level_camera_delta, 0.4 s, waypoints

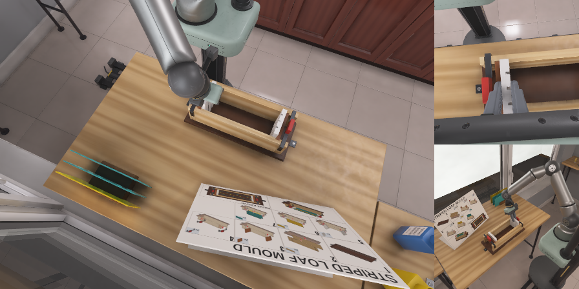R -21 582 372, 18 89 41, 92 0 -40, 13. Base. Camera 701, 1 94 33, 100 -1 0

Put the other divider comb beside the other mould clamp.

R500508500499500500487 B500500500
